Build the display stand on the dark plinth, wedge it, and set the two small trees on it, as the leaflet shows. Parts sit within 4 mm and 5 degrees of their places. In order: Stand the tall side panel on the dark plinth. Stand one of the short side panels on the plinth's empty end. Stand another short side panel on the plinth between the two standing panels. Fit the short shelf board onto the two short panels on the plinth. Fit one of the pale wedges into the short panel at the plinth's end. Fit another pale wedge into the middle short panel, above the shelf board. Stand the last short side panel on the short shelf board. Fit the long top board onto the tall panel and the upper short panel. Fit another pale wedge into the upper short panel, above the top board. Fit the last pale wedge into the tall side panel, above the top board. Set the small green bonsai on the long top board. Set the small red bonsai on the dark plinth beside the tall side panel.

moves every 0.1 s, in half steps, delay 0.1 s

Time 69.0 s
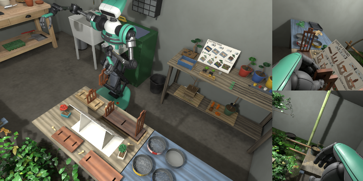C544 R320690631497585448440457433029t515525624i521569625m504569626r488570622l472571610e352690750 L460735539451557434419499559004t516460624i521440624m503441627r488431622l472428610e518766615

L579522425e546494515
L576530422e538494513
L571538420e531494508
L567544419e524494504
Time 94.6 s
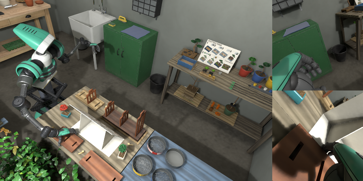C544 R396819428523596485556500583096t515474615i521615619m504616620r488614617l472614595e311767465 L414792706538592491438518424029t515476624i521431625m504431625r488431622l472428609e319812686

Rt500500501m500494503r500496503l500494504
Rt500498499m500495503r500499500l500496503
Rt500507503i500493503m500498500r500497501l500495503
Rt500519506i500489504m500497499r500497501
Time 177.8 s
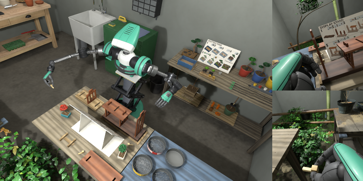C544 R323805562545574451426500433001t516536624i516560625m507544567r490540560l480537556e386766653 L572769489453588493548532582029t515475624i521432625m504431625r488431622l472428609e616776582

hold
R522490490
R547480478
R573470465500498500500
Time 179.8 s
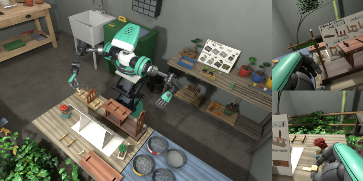C544 R400777526549574453431500428001t516536624i516560625m507544567r490540560l480537556e385757650 L572769489453588493548531582029t515475624i521432625m504431625r488431622l472428609e616776582

R602482460498498499500
R604488460498496499500e509494434
R604492460
R604496460500496500500
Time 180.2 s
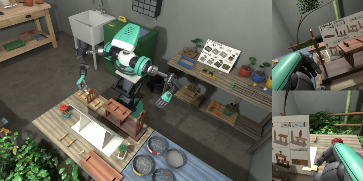C544 R421773518550573454432500426001t516536624i516560625m507544567r490540560l480537556e386757637 L572769489454588493548531582029t515475624i521432625m504431625r488431622l472428609e616776582

R605500461
R605506463e529500425
R602512464500498500500e533500427
R592514469498496499500e534504435
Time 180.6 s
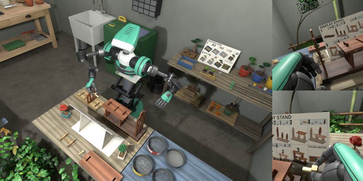C544 R442774510551573455434500425001t516536624i516560625m507544567r490540560l480537556e391757622 L572769489454588493548531582029t515475624i521432625m504431625r488431622l472428609e616776582

R580520474e533510444
R557524479
R537530485
R516522490
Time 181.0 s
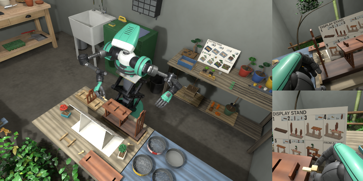C544 R459777504552573456435500424001t516536624i516560625m507544567r490540560l480537556e397759610 L572769489453588493548531582029t515475624i521432625m504431625r488431622l472428609e616776582

R505508497
hold
hold
hold
R505504497499500504500
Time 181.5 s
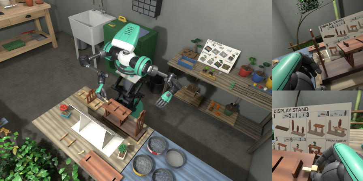C544 R461780503552573456435500424001t516536624i516560625m507544567r490540560l480537556e399760609 L572769489453588493548531582029t515475624i521432625m504431625r488431622l472428609e616776582

R511506493498500506500
R515506492
R513502492499500502500
R511500491
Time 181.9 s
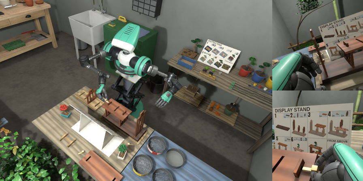C544 R463781502551574455435498424001t516536624i516560625m507544567r490540560l480537556e400761607 L572769489453588493548531582029t515475624i521432625m504431625r488431622l472428609e616776582

R511498491
hold
R503500499
hold
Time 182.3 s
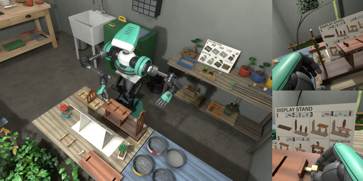C544 R465781500550574455435498424001t516536624i516560625m507544567r490540560l480537556e401761605 L572769489453588493548531582029t515475624i521432625m504431625r488431622l472428609e616776582

hold
R508498494
R516498489
R522498484
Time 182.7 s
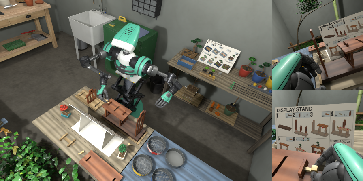C544 R465781500550574455435498424001t516536624i516560625m507544567r490540560l480537556e402761604 L572769489453588493548531582029t515475624i521432625m504431625r488431622l472428609e616776582

R521500486
R513500492
R505500497
hold
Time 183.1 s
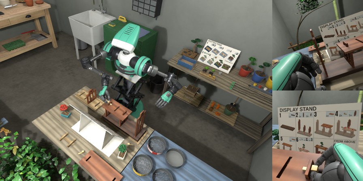C544 R469781497550574455435498424001t516536624i516560625m507544567r490540560l480537556e405761601 L572769489453588493548531582029t515475624i521432625m504431625r488431622l472428609e616776582

hold
Li500499500
Lt500504501i499494502m500504498r500501499
Lt500515502i498482503m500516487r501512493l501506498
Lt500527501i496474501m501525467r502526476l505523488
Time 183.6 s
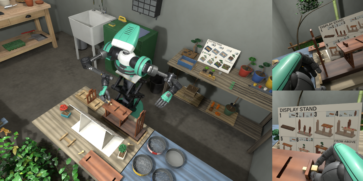C544 R469781497550574455435498424001t516536624i516560625m507544567r490540560l480537556e405761601 L572769489453588493548531582032t515477625i521428626m504433624r488432621l472429609e616776582

Lt500531498i495471497m502519462r502528456l507533469
Lt501523497i496480496m501508469r502517458l505523459
Lm501501481r501503471l501509464
Lm500501490r500499490l500501483
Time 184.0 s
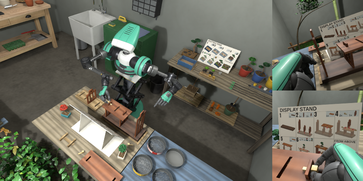C544 R469781497550574455435498424001t516536624i516560625m507544567r490540560l480537556e405761601 L572769489453588493548531582068t515509624i516396624m506456582r490462575l479462572e616776582

Lt500502500r500500497l501500496
Lm500500498r500499497l501500497
Lr500500498l500499497
Rt500509497i501491497l499500500 Lt500497501i500503501r500499498
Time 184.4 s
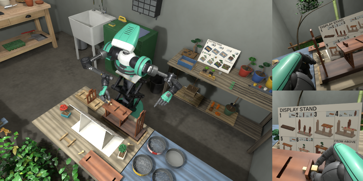C544 R469781497550574455435498424001t516536624i516560625m507544567r490540560l480537556e405761601 L572769489453588493548531582071t515513623i515396624m506457574r490460567l479461561e616776582

Rt500503499i500497499l499500500 Lt500492501i500508501
Rt500499500i500501500l501500500 Lt500487501i500512501
Rt500499500i500501500l501500500 Lt500488501i500510500
Rt500498500i500501500 Lt500488500
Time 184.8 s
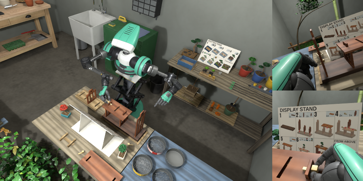C544 R469781497550574455435498424003t516535624i516561626m507544567r490540559l479537555e405761601 L572769489453588493548531582055t516502624i515407627m506456574r490460566l479461560e616776582

Rt500497500i500502500 Lt500488500i500507499
Rt500493500i500505500m500500501r500500501l500500501 Lt500488500i500511500
Rt500490500i500507500m500499503r500500502l500501502 Lt500488500i500511500
Rt499490500i499504500m500500505 Lt500490500i500512500
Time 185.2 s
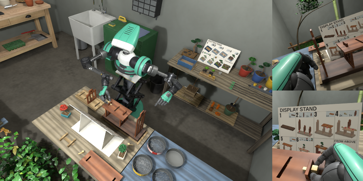C544 R469781497550574455435498424008t516531624i516565626m507544567r490540560l479537556e405761601 L572769489453588493548531582036t515488625i515418626m506456574r490460566l479461560e616776582

Rt499492500m500500505r500500502l500501502 Lt500491500i500512500
Rt499496500m500500504r500500502l500501502 Lt500491500i500505500
Rr500500502l500501502 Lt500498500i500506500
Rm499500502r500500502 Lt500497500
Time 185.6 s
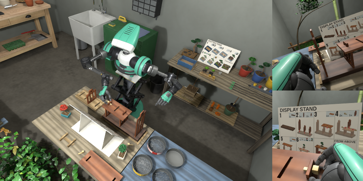C544 R469781497550574455435498424018t515523624i515568626m507543573r490540563l479538558e405761601 L572769489453588493548531582019t515477625i516429626m506456574r490460566l479461560e616776582

Rt500500501r500500502 Lt500497499i500505499
Rt500501501r500500502 Lt501487497i501513497m500500498r500500497l500500498
Rr500500502 Lt500498499i500503499m500500501r500500499l501500500
Rt499501500 Lt500494499i500507499m500500499r500500499l500500499
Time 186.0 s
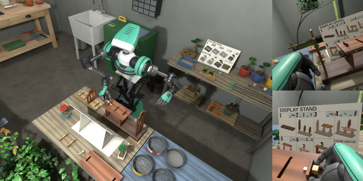C544 R469781497550574455435498424017t515523625i515568626m506543574r490540565l479539559e405761601 L572769489453588493548531582007t516470623i516438624m506456573r490460565l479461559e616776582

Rt499502500 Lt499505502i499493502m500500501r500500501l500500501
L500496500i499494501r500500501
L500476500
R497496501t499502499e497490501 L500452500t500502500
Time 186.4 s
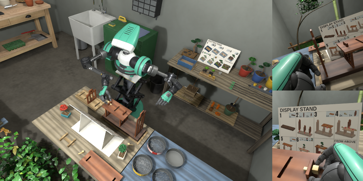C544 R469781497550574455435498424017t515524625i515568626m506543574r490540566l479539559e405761601 L573768489453588493548531582013t515473625i515434625m506456574r490460566l478461559e616776582

R486480510t499502499 L500426500
R471462524 L500412500
R450454538 L498402499
R433454550 L498402499e497470440
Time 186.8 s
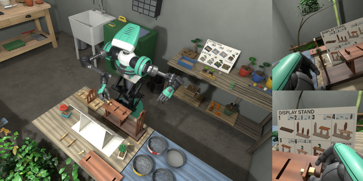C544 R466776500550574455435498424014t515526624i515568626m506543574r490540566l479539559e403759603 L573753489453588493548531582014t515474624i515432625m506456574r490460566l478461559e617772576

R420454556 L498410499e494470441
R415456558e453480577 L500422500
R414458558e459482581 L500438500
R414456558e464482585 L500454500
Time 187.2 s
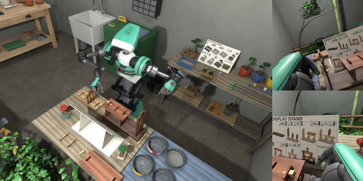C544 R449768512550574455435497424014t515526624i515568626m506543574r490540566l479539559e393756617 L572736489453588493548532582015t515474624i515432625m506456574r490460566l478461559e616766565

R414460558e470486585 L500474500
R414460558e477488583
R414458558e481488582
R413458560
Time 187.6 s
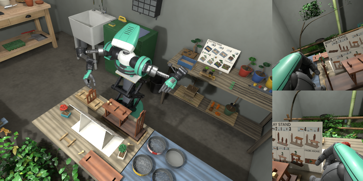C544 R432759523550574455435497424014t515526624i515568626m506543574r490540566l479539559e386752634 L572731489453588494548532582015t515474624i515432625m506456574r490460566l478461559e615763562

R411458559
R414456558501500498500
R414458558
R414460558
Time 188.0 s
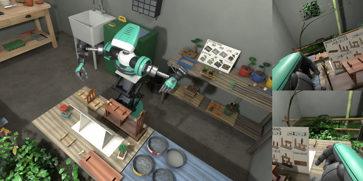C544 R414751535550574454435497424014t515526624i515568626m506543574r490540566l479539559e384751650 L572731489453588494548532582015t515474624i515432625m506456574r490460566l478461559e615763561

R414460558
R414458558e506488551
R414458558e508486547
R414458558
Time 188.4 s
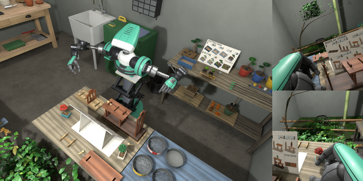C544 R396742547550574455435498424014t515526624i515568626m506543574r490540566l479539559e385749662 L572731489453588493548532582015t515474624i515432625m506456574r490460566l478461559e615763561

R414458558
R414458556
R421462554
R432468547
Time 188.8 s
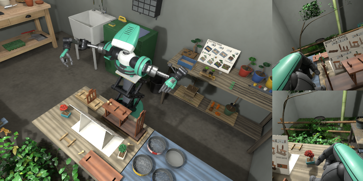C544 R378734559550574455435498424014t515526624i515568626m506543574r490540566l479539559e386748668 L572731489453588493548532582015t515474624i515432625m506456574r490460566l478461559e615763561

R446474537
R460480527
R479490514
R492496506
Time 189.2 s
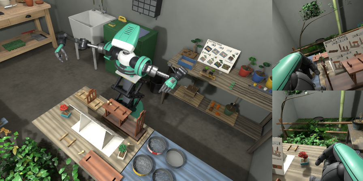C544 R368729566550574455435498424014t515526624i515568626m506543574r490540566l479539559e387747668 L572731489453588493548532582015t515474624i515432625m506456574r490460566l478461559e615763561

hold
hold
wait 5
L503500499
L501500498
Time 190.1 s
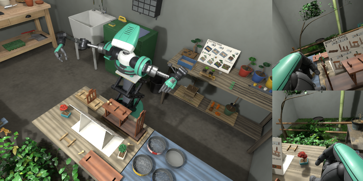C544 R368729566550574455435498424014t515526624i515568626m506543574r490540566l479539559e387747668 L572731489453588493548532582015t515474624i515432625m506456574r490460566l478461559e615763561

L497502495499500497500
L494504494497502497500e496504492
L492506491495502496500e494508487
L492508487493502496500e494508487
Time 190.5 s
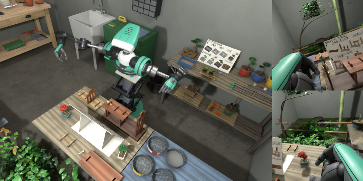C544 R368729566550574455435498424014t515526624i515568626m506543574r490540566l479539559e387747668 L572732488454589493549532581015t515474624i515432625m506456574r490460566l478461559e615763561

L490510484494504494500e494508487
L487510481492504493500e492508485
L484510478490504491500e491508482
L480510477489504490500e490506480
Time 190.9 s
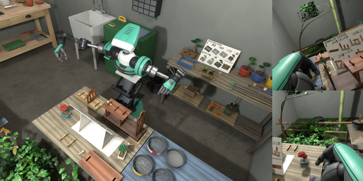C544 R368729566550574455435498424014t515526624i515568626m506543574r490540566l479539559e387747668 L570734484458590490552534579015t515474624i515432625m506456574r490460566l478461559e614765558

L478510476487506487500e489504477
L477508474485508487500e485508474
L474506470482508484500e485506474
L470504469481506481500e484504472
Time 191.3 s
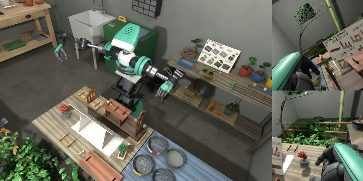C544 R368729566550574455435498424014t515526624i515568626m506543574r490540566l479539559e387747668 L566736479465592484558535573015t515474624i515432625m506456574r490460566l478461559e611766553

L468502470479506480500e482504471
L468498470478508478500e482500471
L468492468474508477500e482494471
L468488468473508474500e482492471
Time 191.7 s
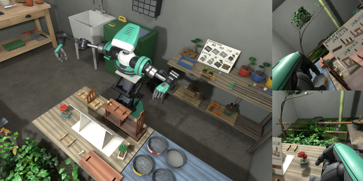C544 R368729566550574455435498424014t515526624i515568626m506543574r490540566l479539559e387747668 L560737472477593472567536565015t515474624i515432625m506456574r490460566l478461559e608766547

L468482470471508472500e482490471
L470478471470506469500e483486473
L471472472466506468500e485484476
L475464473464504467500e486480479
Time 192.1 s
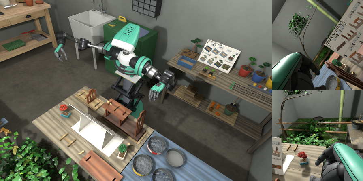C544 R368729566550574455435498424014t515526624i515568626m506543574r490540566l479539559e387747668 L555733465493589455577533555015t515474624i515432625m506456574r490460566l478461559e604764541

L481460475465504465500e486478479
L484452478464502463500e487474481
L490450480463500460500e489474484
L497444482461496460500e493474489
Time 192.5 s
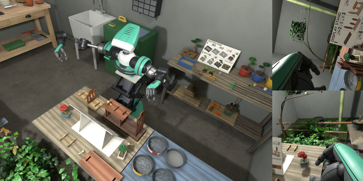C544 R368729566550574455435498424014t515526624i515568626m506543574r490540566l479539559e387747668 L551725459513575435586525545015t515474624i515432625m506456574r490460566l478461559e602759537

L506440483461494460500e494474492
L518432483461490466500e492480491
L537422478461482479500e489496488
L561414469460470501500e475514475
